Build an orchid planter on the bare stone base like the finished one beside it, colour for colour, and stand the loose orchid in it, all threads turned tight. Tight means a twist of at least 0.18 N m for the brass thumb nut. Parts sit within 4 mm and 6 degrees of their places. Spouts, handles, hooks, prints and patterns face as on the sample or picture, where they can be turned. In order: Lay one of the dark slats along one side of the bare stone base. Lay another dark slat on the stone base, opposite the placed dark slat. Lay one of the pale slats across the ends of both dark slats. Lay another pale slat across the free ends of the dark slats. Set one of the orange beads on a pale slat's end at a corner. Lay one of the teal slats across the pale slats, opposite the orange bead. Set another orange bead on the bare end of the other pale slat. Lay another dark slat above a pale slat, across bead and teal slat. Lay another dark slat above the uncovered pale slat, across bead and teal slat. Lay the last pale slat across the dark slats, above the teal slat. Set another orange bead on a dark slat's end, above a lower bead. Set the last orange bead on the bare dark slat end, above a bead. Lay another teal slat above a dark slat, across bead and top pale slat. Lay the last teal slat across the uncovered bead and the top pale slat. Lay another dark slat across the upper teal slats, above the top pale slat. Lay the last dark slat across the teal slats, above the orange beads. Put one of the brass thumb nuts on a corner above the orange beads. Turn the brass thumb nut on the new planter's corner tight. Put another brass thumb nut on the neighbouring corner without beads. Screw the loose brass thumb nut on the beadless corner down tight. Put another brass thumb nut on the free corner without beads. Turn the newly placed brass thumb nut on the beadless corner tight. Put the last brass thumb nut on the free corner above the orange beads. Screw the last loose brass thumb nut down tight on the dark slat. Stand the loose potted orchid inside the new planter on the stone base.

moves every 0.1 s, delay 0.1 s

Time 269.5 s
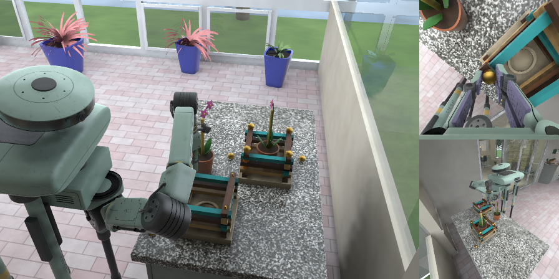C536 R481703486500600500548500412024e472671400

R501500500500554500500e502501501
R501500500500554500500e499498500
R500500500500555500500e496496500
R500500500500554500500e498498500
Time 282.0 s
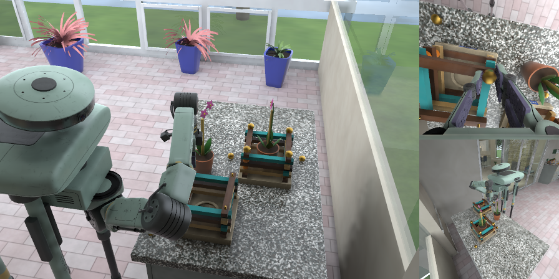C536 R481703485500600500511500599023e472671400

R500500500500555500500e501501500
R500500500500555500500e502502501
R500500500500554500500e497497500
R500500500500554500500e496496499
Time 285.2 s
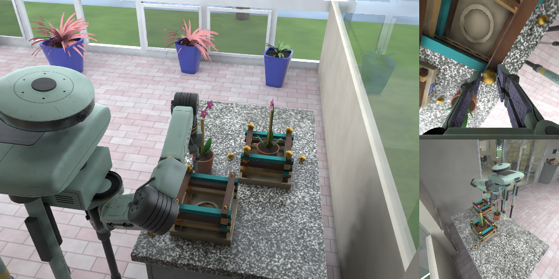C536 R481703485500600500404500473031e465664399

R500500500500466500500e525522505
R500501501500451500500
R500501501500445500500e536534512
R500501500500445499500e529529512
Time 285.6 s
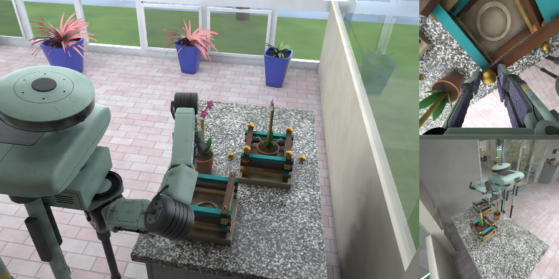C536 R481703486500600500424500435031e474672400

R500501500500445499500e515515507
R500501500500444500500e503503502
R500501500500444500500e503503502
R500501500500445500500e504505502
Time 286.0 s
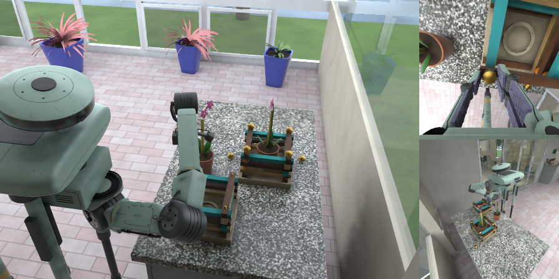C536 R481703486500600500506500400031e482680403

R500501500500444500500e502502501
R500501500500445500500e499500499
R500500499500445500500e499500498
R500500499500445500500e499500498
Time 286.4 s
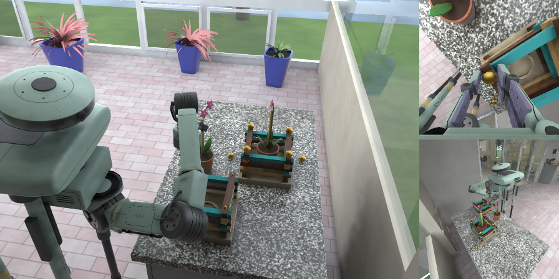C536 R481703486500600500571500430031e483681404

R500501500501444500500e499500498
R500501500500444500500e499500499
R500500500500445500500e499499499
R500499500500444500500e499499499
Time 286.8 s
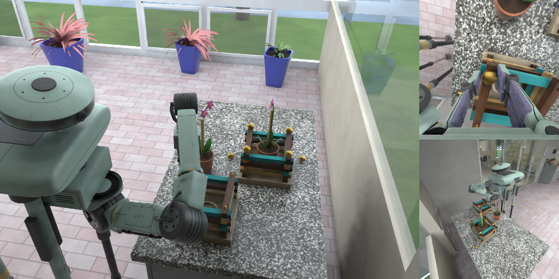C536 R481703485500600500599500514031e482681404

R500501500500444500500e499499499
R500500500500457500500e499499499
R501501500500478500500
hold
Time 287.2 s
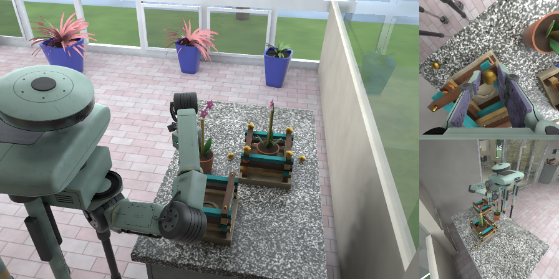C536 R481703485500600500567500574031e482680403

hold
R500501500500505500489
R500501500500513500500
R500500500500530500500
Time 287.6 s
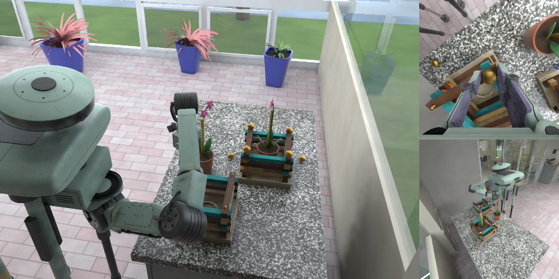C536 R481703485500600500569500572028e482680403

R500500500500547500500
R500500500500555500500e474476491
R500500500500555500493e489490497
R500500500500556500500e498498499
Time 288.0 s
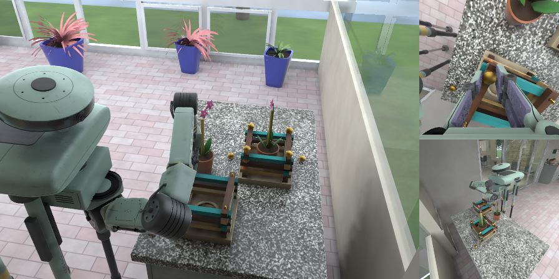C536 R481703485500600500597500523024e473671400

R500500500500553499504e502501500
R500500499499534499500e502502501
R500500500500514500500
R500500500500503500500
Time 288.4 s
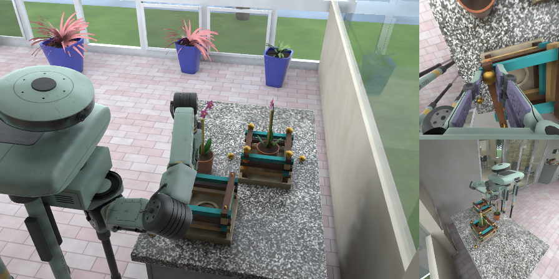C536 R481703485500600500590500457024e473671400

hold
hold
R500500500500500500504
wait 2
R500500500500522500500e498498499
R500500500500544500500e499499500
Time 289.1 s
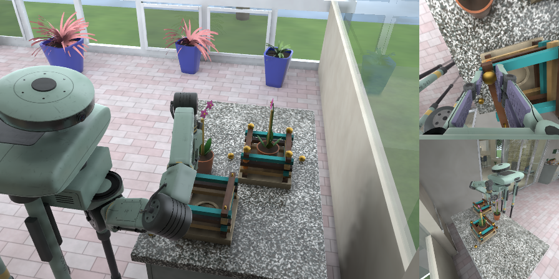C536 R481703486500600500589500454023e473671400

R500500500500553500500e501501500
R500500500500549499500e497497499
R499501500500531500500e496496499
R500500500500513500500
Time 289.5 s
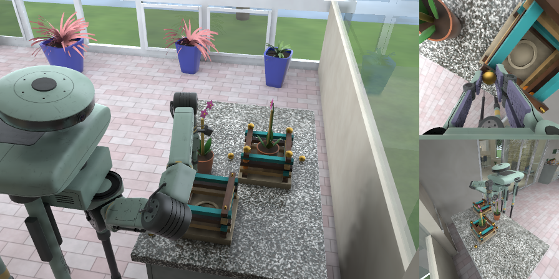C536 R481703486500600500535500407024e472671400

R500500500
hold
R500500500500500500517
hold
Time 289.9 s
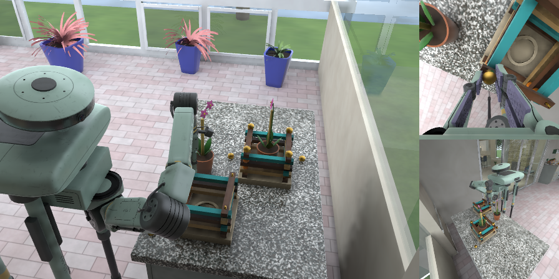C536 R481703486500600500530500405023e472670400

hold
hold
hold
hold
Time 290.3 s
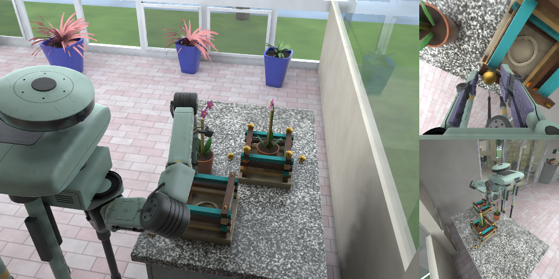C536 R481703486500600500530500405041e472670400

R500499500
R500493500
R499487499
R495483497
R491483494
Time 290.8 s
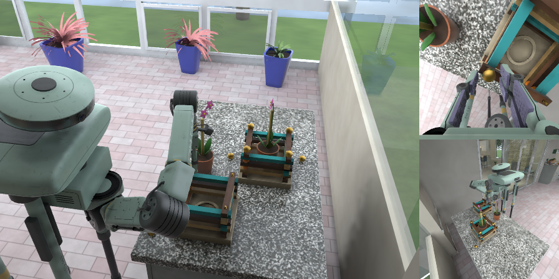C536 R481700485500600500530500405041e471669400

R484490487
R477498482
R474504480
R475506482
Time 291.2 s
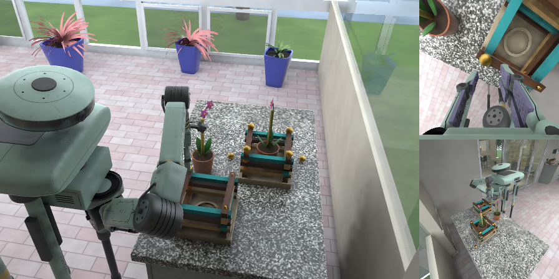C536 R474696481501600500530500405041e467669397

R480506486
R487504490
R493502495
hold
